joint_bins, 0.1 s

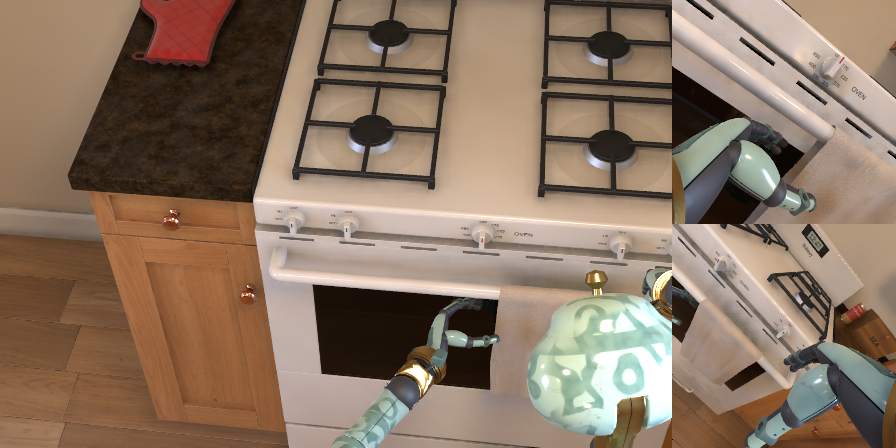R joints 152 21 46 95 -66 -57 58, 445 -97 939, 0 0 -100, 100 0 0, 81, tips 13 -10 103, 18 89 104, 3 90 105. L joints 40 42 125 75 -146 7 108, 556 137 747, 42 -90 -12, -91 -42 -1, 63, tips 13 -2 105, 18 -77 105, 4 -77 105. Torso joints 508. Camera -563 149 2215, 66 13 -74, 14 -99 -5

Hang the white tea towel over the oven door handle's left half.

128 128 128 128 128 128 128 255 128 128 128 128 128 128 128 128 128 129 119 131 124 128 124 123 198 128 128 128 128 128 128 128 128 128 128
